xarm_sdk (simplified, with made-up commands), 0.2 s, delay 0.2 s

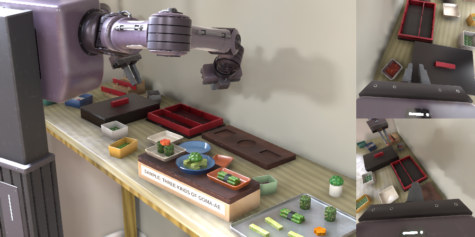R 376 -347 190, 53 55 -64, 72 -70 0, 0. L 519 70 101, -11 -56 -82, -98 21 -1, 16. Base. Camera -1078 -1190 733, 77 52 -36, 55 -83 -3
right.set_servo_cartesian([375.5, -347.3, 189.7, 179.6, -50.0, 46.3])
right.set_gripper_position(0)
left.set_servo_cartesian([518.6, 70.1, 100.8, -179.5, -35.1, -102.2])
left.set_gripper_position(126)
base.move(0.0, 0.0, 0.0)

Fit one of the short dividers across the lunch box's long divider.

right.set_servo_cartesian([375.7, -347.4, 189.6, 179.6, -49.9, 46.3])
right.set_gripper_position(2)
left.set_servo_cartesian([543.8, 164.0, 100.1, -179.9, -36.7, -100.1])
base.move(0.1, -0.1, 0.0)
